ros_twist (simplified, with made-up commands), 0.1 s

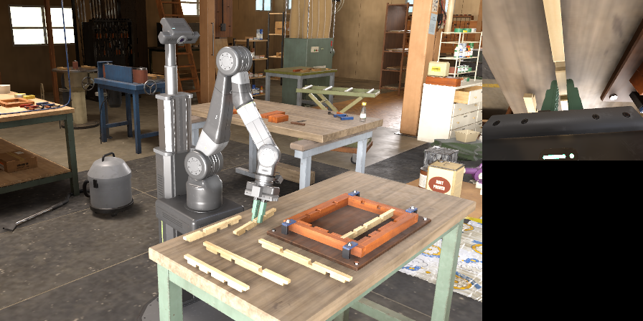R 418 -29 19, 8 -28 -96, 96 26 0, 13. Base. Camera 1544 -1032 670, -74 61 -28, 63 77 1

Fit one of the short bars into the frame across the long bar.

twist: {linear: {x: 0.004, y: -0.002, z: 0.034}, angular: {x: 0.00, y: 0.00, z: 0.00}}
gripper: {position: 0.000}
cmd_vel: {linear: {x: 0.000, y: 0.000}, angular: {z: 0.00}}
